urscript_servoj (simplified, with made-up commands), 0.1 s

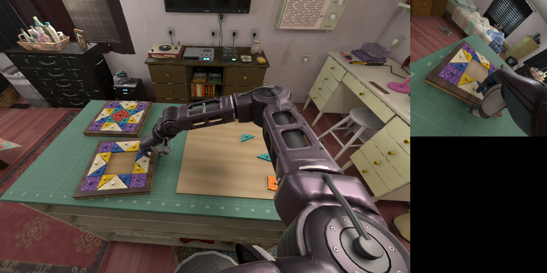R joints 83 38 -101 100 75 -40 12, 509 -27 931, 0 0 -100, 57 82 0, 17, tips 13 18 104, 13 60 105, 6 36 63, -8 34 55, -18 33 50. Torso joints 696. Base. Head -28 48. Camera 116 -33 1417, 59 -32 -74, -47 -88 0
servoj([1.4538, 0.6650, -1.7567, 1.7457, 1.3011, -0.6957, 0.2148])
rq_move(200)
set_thumb([0.013, 0.018, 0.104])
set_index([0.013, 0.060, 0.105])
set_middle([0.006, 0.036, 0.063])
set_ring([-0.008, 0.034, 0.055])
set_little([-0.018, 0.033, 0.050])
set_torso([0.696])
set_base([0.000, 0.000, 0.0000])
set_head([-0.4873, 0.8363])

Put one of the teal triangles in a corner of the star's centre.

servoj([1.4567, 0.7835, -1.7671, 1.8296, 1.1590, -0.7151, 0.4256])
set_thumb([0.013, 0.019, 0.104])
set_little([-0.018, 0.033, 0.049])
set_base([0.000, 0.000, -0.0001])
